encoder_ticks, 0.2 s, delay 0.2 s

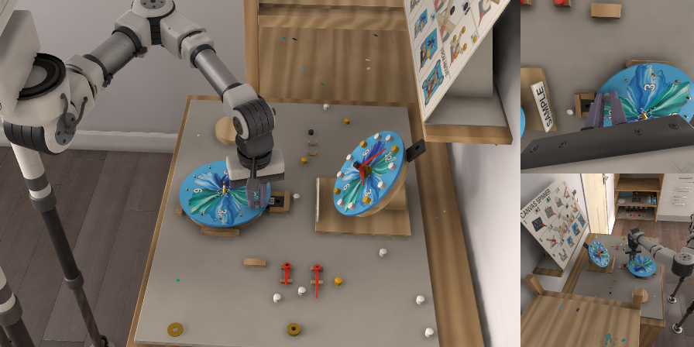R joints -67 94 96 126 90 83 20, 630 31 60, 1 0 -100, -98 -20 -1, 13. Torso joints 626. Base. Camera 658 -942 1089, -1 72 -70, 100 1 -1
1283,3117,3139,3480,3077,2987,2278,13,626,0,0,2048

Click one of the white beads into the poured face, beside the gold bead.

1284,3115,3142,3480,3081,2985,2278,24,627,0,0,2048
